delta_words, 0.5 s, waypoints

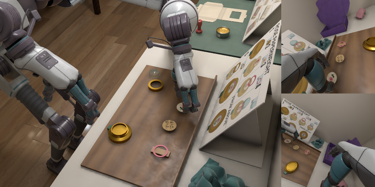R -215 547 562, 0 100 0, 88 0 -48, 119, tips 21 -14 152, 30 130 154, 6 130 155. L 95 774 790, 0 100 0, -29 0 96, 59, tips 21 -18 153, 30 -98 155, 6 -98 154. Camera 834, -5 68 73, 100 7 0

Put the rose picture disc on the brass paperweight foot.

L left 2 down 19 away 8 tipaway 0 open 1t500500500m500499501
